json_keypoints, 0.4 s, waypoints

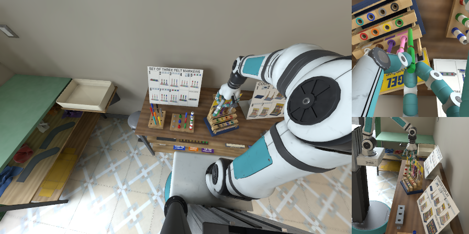R 461 -36 282, 0 1 -100, 78 62 0, 7, tips 0 -11 146, 90 -29 145, 7 10 146, -7 9 146, -89 -29 145. Base. Camera 8 194 844, 51 5 -86, 10 -99 0
{"arm": {"points": [461.1, -36.8, 402.1, 450.5, -44.4, 282.0, 471.6, -27.5, 282.1], "thumb": [0.0, -10.9, 145.7], "index": [89.6, -28.9, 145.2], "middle": [7.3, 9.8, 146.0], "ring": [-6.6, 9.3, 146.0], "little": [-88.9, -28.8, 145.0]}, "base": [0.0, 0.0, 0.000]}

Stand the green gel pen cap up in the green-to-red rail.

{"arm": {"points": [463.3, -64.3, 362.1, 454.7, -69.8, 242.1, 471.7, -59.2, 242.1], "thumb": [0.0, -1.4, 140.0], "index": [89.2, -28.7, 145.3], "middle": [1.8, 3.1, 141.4], "ring": [-1.0, 2.3, 141.2], "little": [-88.7, -28.8, 145.1]}}
